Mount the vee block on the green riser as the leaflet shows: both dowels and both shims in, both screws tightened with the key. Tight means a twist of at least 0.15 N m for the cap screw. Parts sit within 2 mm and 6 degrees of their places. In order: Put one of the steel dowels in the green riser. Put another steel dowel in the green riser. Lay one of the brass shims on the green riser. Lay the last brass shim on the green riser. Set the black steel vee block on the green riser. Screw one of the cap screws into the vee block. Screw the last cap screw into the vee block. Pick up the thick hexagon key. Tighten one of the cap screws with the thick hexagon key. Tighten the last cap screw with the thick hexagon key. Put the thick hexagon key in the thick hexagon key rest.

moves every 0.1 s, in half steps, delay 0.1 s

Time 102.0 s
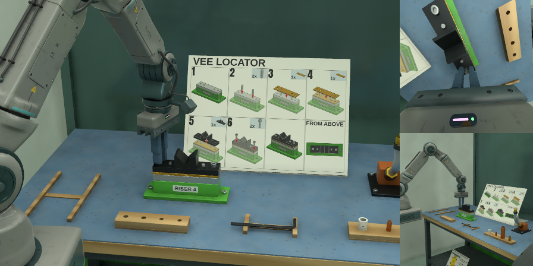C523 R470656575500600500443499418012e445537516

R501500501501614499500
R501500501500614500500
R501500501500614500500
R501500501500614500500
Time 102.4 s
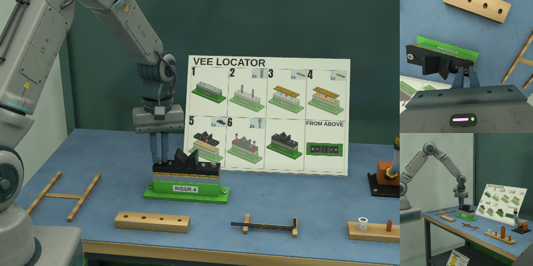C523 R470656575499600500400499501012e436536522

R501500501499612499500
R501500501500614497500
R501500501501614499500
R501500501501614499500
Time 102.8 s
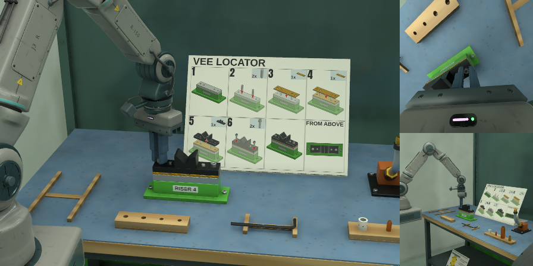C523 R470656575500600500436500577012e429537526

R501500501500614500500
R501500501501614499500
R501500501501614499500
R501500501501614499500
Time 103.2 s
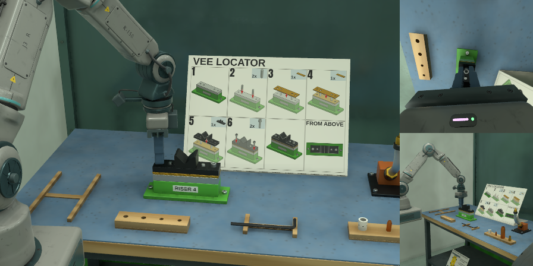C523 R470656575500600500506500600012e424538530

R501500501501614499500
R501500501501614499500
R501500501500614500500e460520529
R501500501501612499500
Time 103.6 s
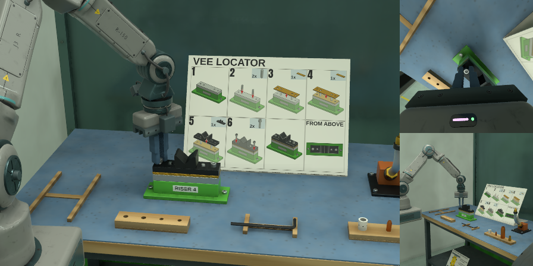C523 R470657575500600500580500560012e417541535

R501500501501612499500
R501500501501608499500
R501500501500596500500
R501500501500572500500
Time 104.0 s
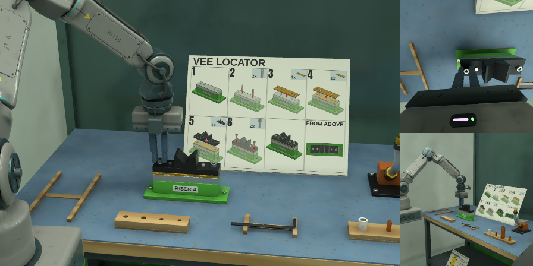C523 R470657575500600500596500474012e407547542

R501500501499536499500
hold
R501500501501500499500
hold
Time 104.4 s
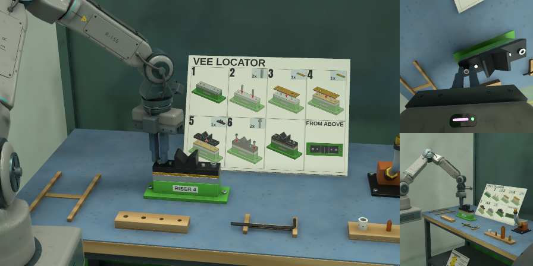C523 R470657575500600499591500458012e406548543

hold
R501500501500500500510
R501500501500500500507
R500500500500498500500
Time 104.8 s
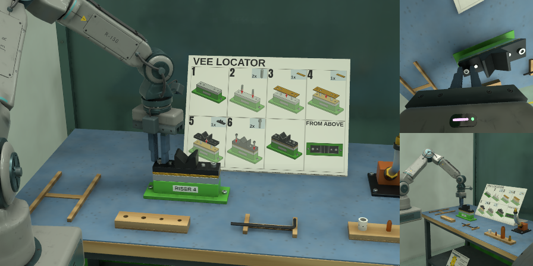C523 R470657575500600500591500458019e405548543

hold
R499500499500486500500
R500500500500456500500
R500498500500426500500
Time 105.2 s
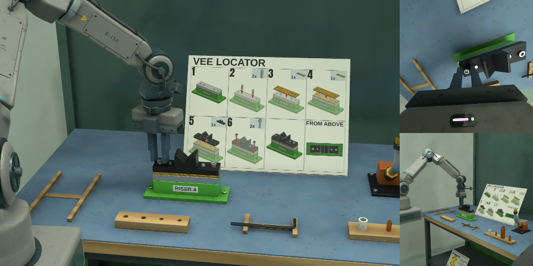C523 R470657575500600500594500466019e406548542

R500498500500402500500
R500498500499390501500
R501500499499386501500
R501500499500386500500
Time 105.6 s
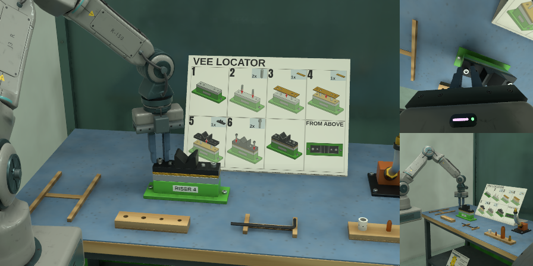C523 R470656575500600500592500539019e412543538

R500500500500386500500
R499500499499386501500
R500498500499386501500
R500498500500386500500
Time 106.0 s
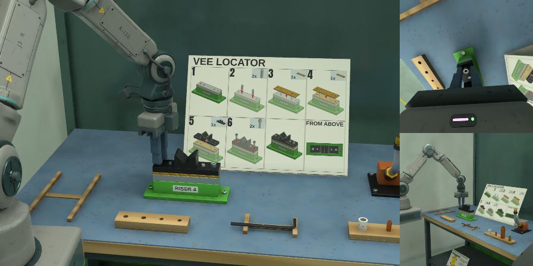C523 R470656575500600500519500598019e421539531

R500500500500388500500
R500500500500388500500
R500500500499386501500
R500500500499386501500
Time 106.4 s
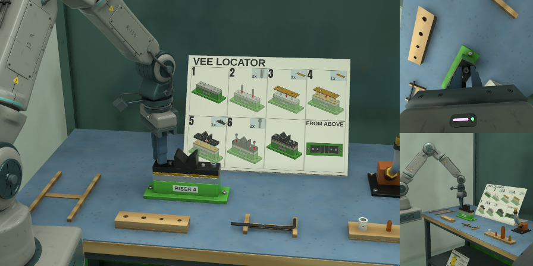C523 R470656575500600500447500585019e427537528

R500500500500386500500
R500500500500386500500
R499500499500386500500
R500500500499386501500
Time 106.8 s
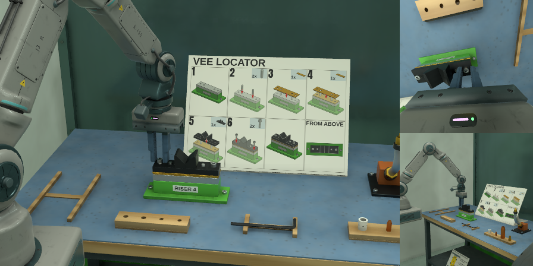C523 R470656575500600500400500503019e435536522

R500500500499386501500
R501500499500386500500
R500500497500386500500
R500500500500388500500
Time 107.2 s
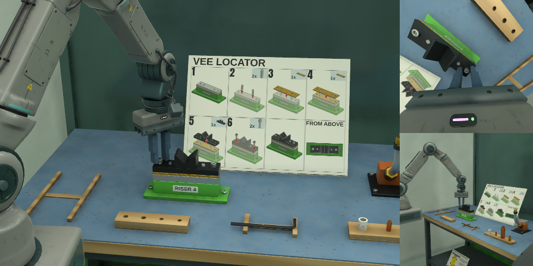C523 R470656575500600500425500433019e441537519

R500500500500388500500
R500500500499386501500
R500500500499386501500
R500500500501386501500
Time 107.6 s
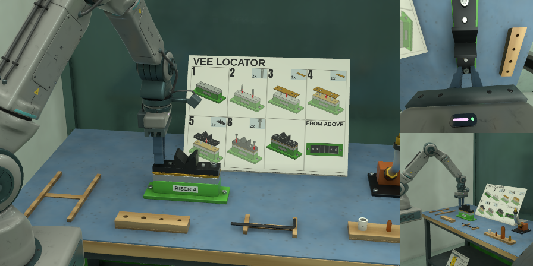C523 R470656575500600499513499401019e450538514

R499502499501386501500
R500502500500392500500
R500500500500406500500
R500500500500428500481
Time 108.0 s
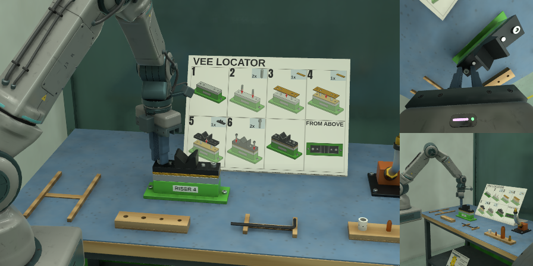C523 R470656575500600500575500434019e455540510

R500500500500464500500
R500500500500490500500
hold
R500500500500514500500
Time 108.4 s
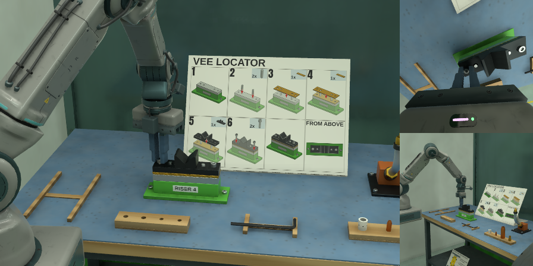C523 R470656575501600500589500455012e458541508

R500500500500544500500
R500500500500576500500
R500500500500598500500
R500500500500608500500
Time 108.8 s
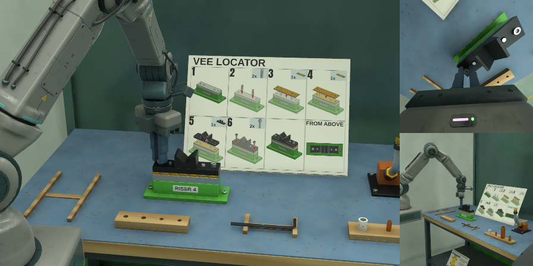C523 R470656575500600500555500417012e454539511

R500500500500612500500
R500500500500614500500
R500500500500614500500
R500500500499614499500
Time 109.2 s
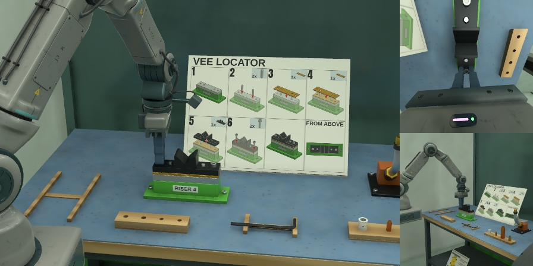C523 R470656575499600500473500404012e447538515

R500500500499614499500
R501500501501614499500
R501500501501614499500
R501500501500614500500
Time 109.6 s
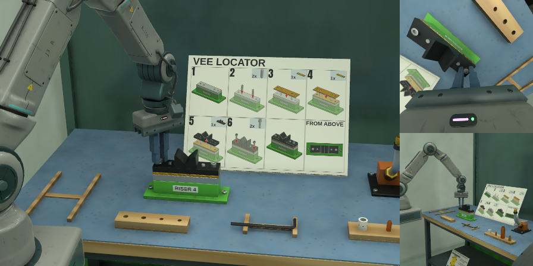C523 R470656575500600500414500449012e441537519

R501500501500614500500
R501500501499614499500
R501500501499614499500
R501500501501614499500
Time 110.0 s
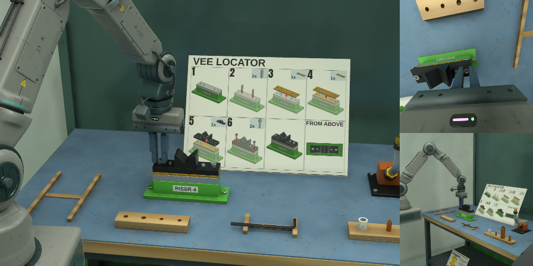C523 R470656575499600499410500543012e433537524

R501500501501614499500
R501500501501614499500
R501500501501612499500
R501500501501612499500e462510528
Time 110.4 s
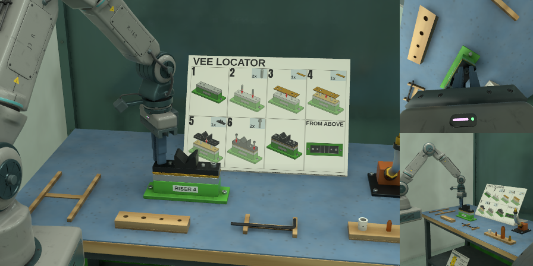C523 R470657575500600500464500593012e427537527

R501500501500614500500
R501500501500614500500
R501500501501614499500
R501500501500614497500
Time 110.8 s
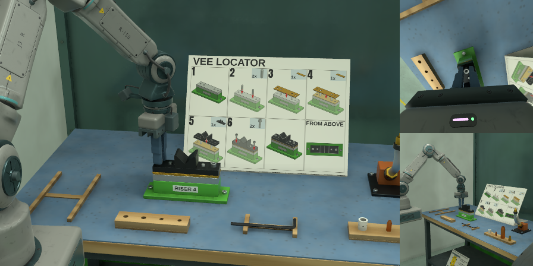C523 R470657575500600500556500583012e418540534

R501500501501614499500
R501500501501614499500
R501500501501614499500
R501500501500608500500
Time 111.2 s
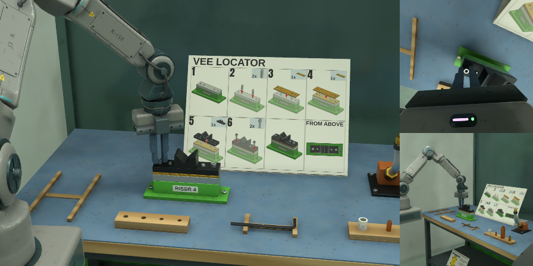C523 R470657575500600500598500521012e412543538

R501500501500594500500
R500500503501572499500
R500500503501538499500
hold
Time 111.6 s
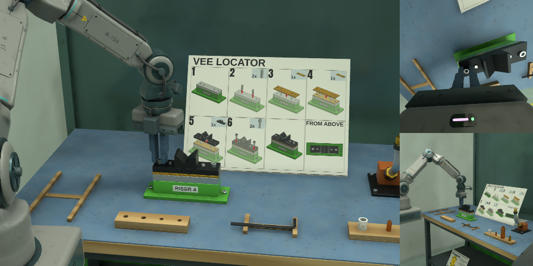C523 R470657575500600500591500458012e405548543

hold
R500500500500500500500
hold
hold
hold
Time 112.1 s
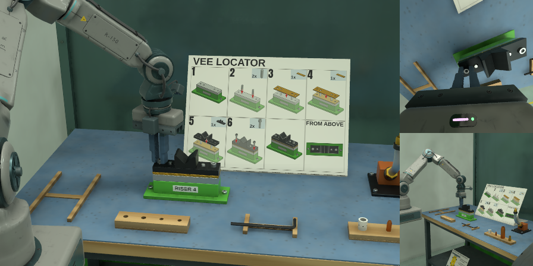C523 R470657575500600500590500457012e405548543

R500500500500498500510
R500500500500500500507
R500500500500500500500
hold
hold
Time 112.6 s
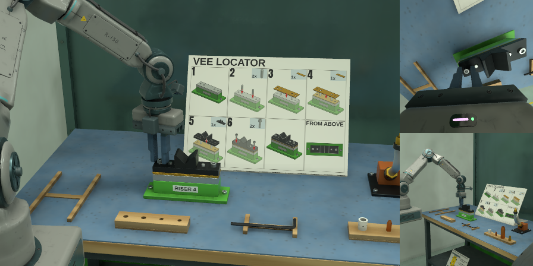C523 R470657575500600500590500457019e405548543

R500498500500478500500
R500496503500444500500
R501496501500416500500
R500500500499398499500
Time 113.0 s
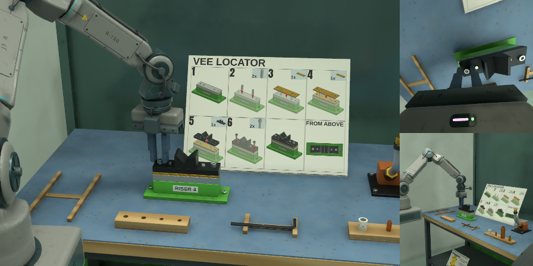C523 R470656575500600500599500484019e409545540

R500500500499388501500
R500500500499386501500
R501498499500386500500
R499498499500386500500
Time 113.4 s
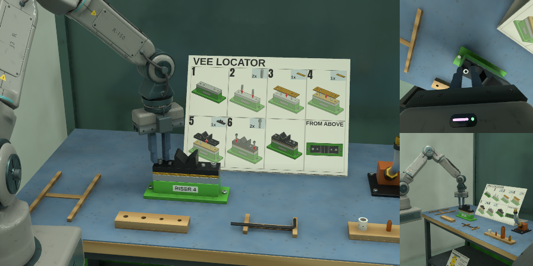C523 R470657575500600500584500554019e414542536

R499500499500386500500
R500500500499386501500
R500500500499386501500
R501500501500386500500
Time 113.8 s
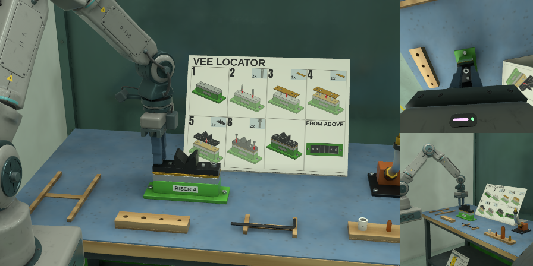C523 R470656575500600500513500599019e422539531

R500500500500386500500
R499500499499386501500
R500498500499386501500
R500498500500386500500
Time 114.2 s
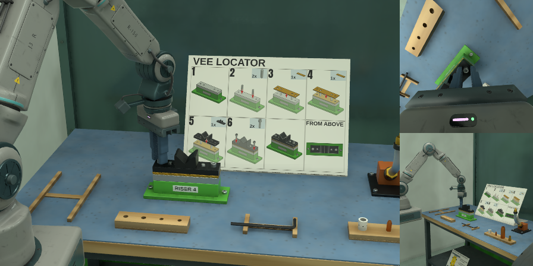C523 R470656575500600500432500574019e429537526

R501500499500386500500
R501502499500386500500
R500500500499388501500
R499500499499388501500
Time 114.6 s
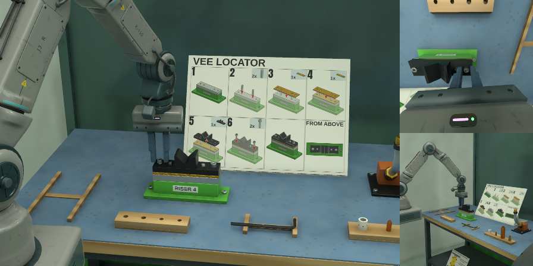C523 R470656575500600500400500496019e436536522

R500500500500386500500
R500500500500386500500
R500500500500386500500
R500500500500386500500
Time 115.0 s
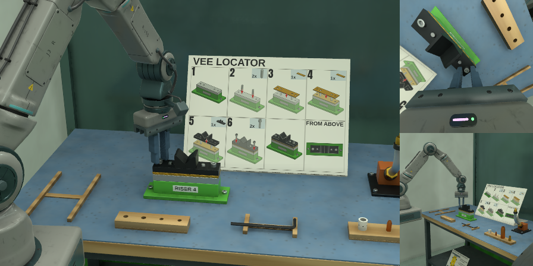C523 R470656575500600500438500421019e443537518

R500500500499386501500
R500500500499386501500
R500502500501386501500
R499502499501386501500
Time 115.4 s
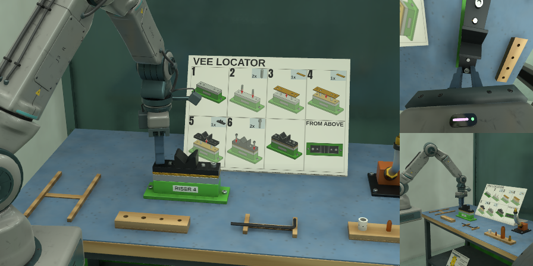C523 R470656575500600500531499405019e452539512

R500500500500396500500
R500500500500410500481
R500500500500438500500
R500500500500474500500
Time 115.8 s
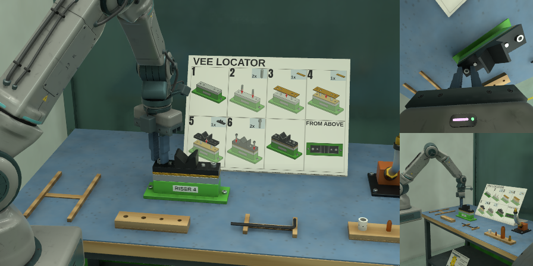C523 R470656575500600500586500450012e458541509

hold
hold
R500500500500522500500
R500500500500554500500
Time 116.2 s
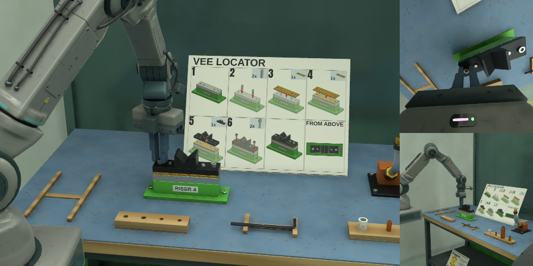C523 R470656575500600500588500453012e457541509

R500500500500582500500
R500500500500602500500
R500500500500612500500
R500500500500614500500
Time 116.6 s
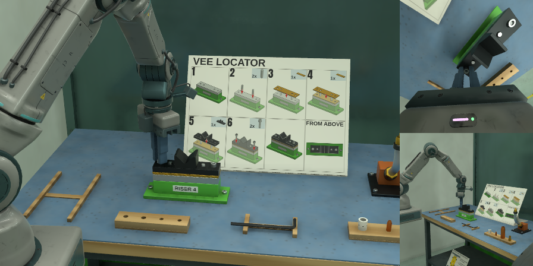C523 R470656575500600500541500409012e451539513

R499500501500614500500
R499500501500614500500
R499500501499614499500
R499500501499614499500
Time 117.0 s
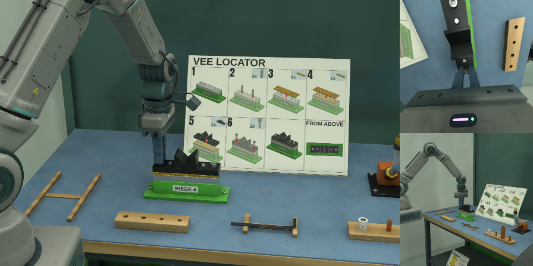C523 R470656575499600500467500406012e446537516

R500500503501614499500
R500500503501614499500
R500500503501614499500
R500500503501614499500
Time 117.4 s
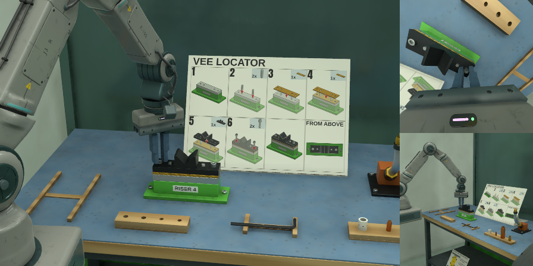C523 R470656575500600500403500475012e437536521

R500500503501612499500
R500500503500614500500
R502500504500614500500
R502500504501614499500
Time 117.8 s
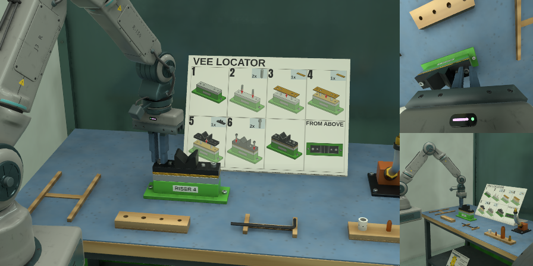C523 R470656575500600500412500548012e432537525

R502500504501614499500
R502500504501614499500e460508526
R503500503501614499500
R503500503501614499500
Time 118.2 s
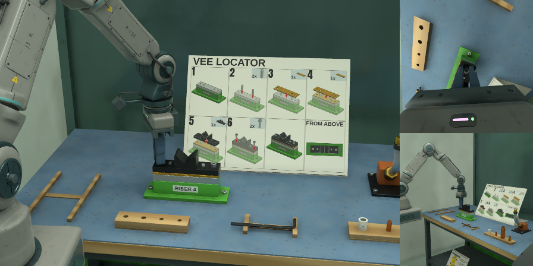C523 R470657575499600500491500600012e422539531

R503500503501614499500
R501500501500614497500
R501500501500614497500
R501500501501612499500
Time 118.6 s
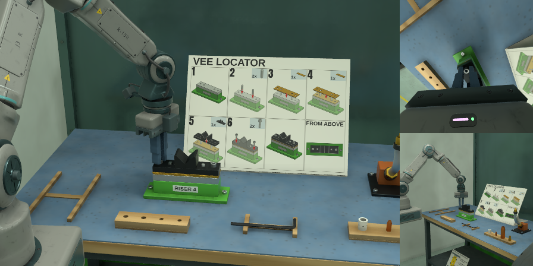C523 R470657575500600500562500579012e417541535

R501500501501614499500
R501500501501614499500
R501500501501604499500
R501500501501590499500
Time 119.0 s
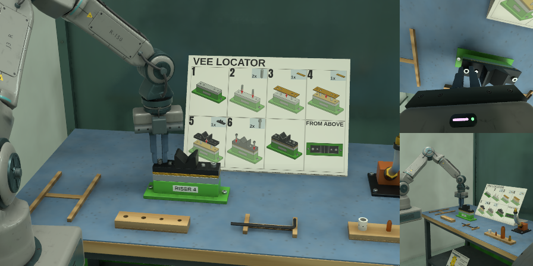C523 R470657575500600500600500504012e409545540

R500500503501562499500
R500500503500526500500
hold
hold
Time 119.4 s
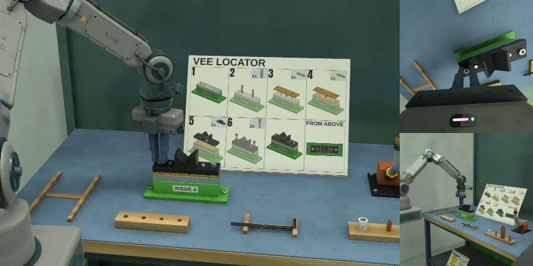C523 R470657575500600500591500458012e405548543

R500500500500500500500
hold
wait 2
R500500500500498500510
R500500500500500500507
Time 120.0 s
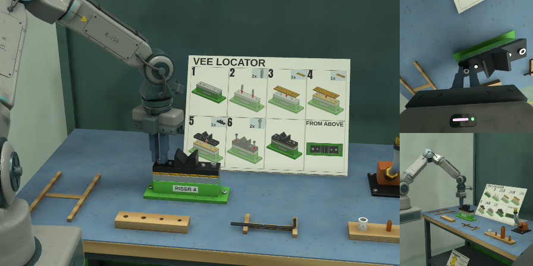C523 R470657575500600500591500458012e405548543

R500500500500496500500
R500498500500468500500
R500498500500434500500
R500498500500408500500
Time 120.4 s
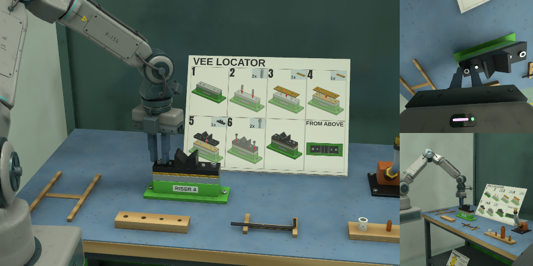C523 R470657575500600500595500467019e406547542

R500498500500392500500
R500498500500384500500
R500500500500384500500
R500500500499384501500
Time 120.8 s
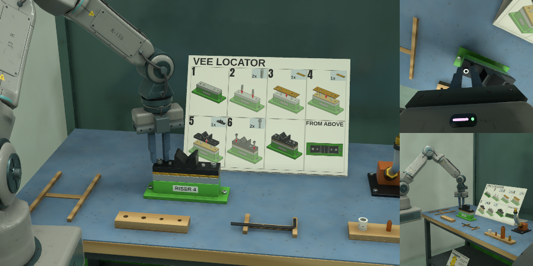C523 R470656575500600500585500553019e415541536

R500500500499384501500
R500500500500384500500
R501498499500384500500
R499498499500382500500
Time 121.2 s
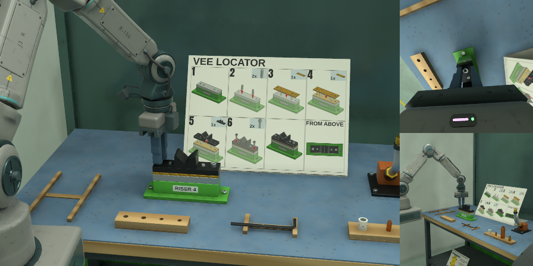C523 R470656575500600500524500597019e421539532

R500500500500382500500
R500500500499384501500
R500500500499384501500
R500500500500384500500
